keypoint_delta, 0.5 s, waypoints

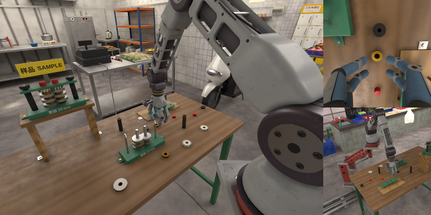R -24 478 727, 1 100 1, -64 0 77, 41, tips 18 -29 146, 18 29 146, -18 29 147, -18 -29 147. Base. Camera 516, -1 49 87, 100 2 0

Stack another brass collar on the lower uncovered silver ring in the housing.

R498524500501501499501501499t500500500i500500500m500500500r500500500 B500500500
